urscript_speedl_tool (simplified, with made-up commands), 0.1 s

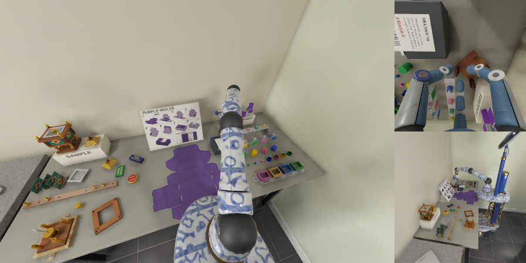R 207 621 704, -1 100 0, 23 0 97, 30, tips 0 -23 147, 20 12 146, -20 11 147. Base. Camera 759, 0 70 71, 100 0 0

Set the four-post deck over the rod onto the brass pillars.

speedl(in_tool([0.000, 0.000, 0.000, 0.00, 0.00, 0.00]), a=5)
rq_move(201)
set_thumb([0.000, 0.000, 0.000])
set_index([0.000, 0.000, 0.000])
set_middle([0.000, 0.000, 0.000])
set_base([0.127, 0.000, 0.00])
